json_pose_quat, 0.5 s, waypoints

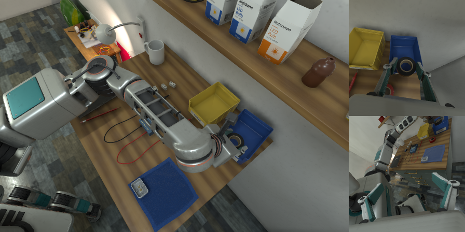R 416 -49 290, -2 87 -49, 88 -22 -43, 144. L 848 430 126, 57 46 -69, 63 -78 0, 59. Camera 670 163 689, -5 51 -86, 99 13 2
{"right": {"position": [0.416, -0.049, 0.290], "rotation": [0.438, -0.741, -0.443, -0.251], "gripper": 0.144}, "left": {"position": [0.848, 0.430, 0.126], "rotation": [0.131, -0.866, -0.307, -0.373], "gripper": 0.059}}

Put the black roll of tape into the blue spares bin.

{"right": {"rotation": [0.439, -0.740, -0.444, -0.251]}, "left": {"position": [0.881, 0.460, 0.133], "rotation": [0.169, -0.830, -0.391, -0.359], "gripper": 0.057}}
